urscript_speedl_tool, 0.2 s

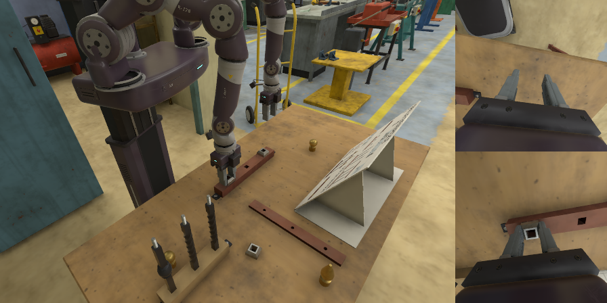R -29 585 631, 0 100 0, 68 0 73, 33. L 165 563 1019, 0 100 -1, 68 1 73, 48. Base. Camera 629, -3 60 80, 100 5 0

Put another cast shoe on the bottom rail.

speedl(in_tool([-0.001, 0.001, 0.003, -0.03, -0.02, 0.00]), a=5) # right
rq_move(124) # right
speedl(in_tool([0.000, 0.000, 0.000, 0.00, 0.00, 0.00]), a=5) # left
rq_move(124) # left
set_base([0.000, 0.000, 0.00])
